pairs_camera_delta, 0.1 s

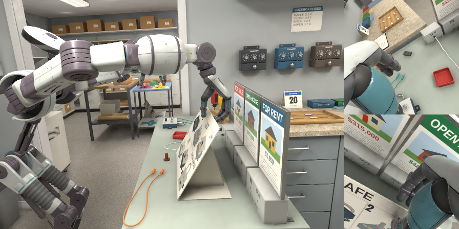R 160 3 1006, -30 92 24, 95 29 5, 33, tips 21 31 153, 30 85 154, 6 85 154. L -123 -199 1517, 5 97 25, -100 5 2, 119, tips 22 14 152, 30 -130 154, 6 -130 154. Base. Camera 517, -5 -97 -25

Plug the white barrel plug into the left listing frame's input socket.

R: position x=+0 y=+2 z=+0 rotation rx=+0.1 ry=+0.0 rz=+0.0 grip=+1 thumb thumb_x=+0 thumb_y=+0 thumb_z=+0 index index_x=+0 index_y=+1 index_z=+0 middle middle_x=+0 middle_y=+0 middle_z=+0 | L: position x=+0 y=+0 z=+0 | base forward=+0 left=+0 turn_left=+0.0
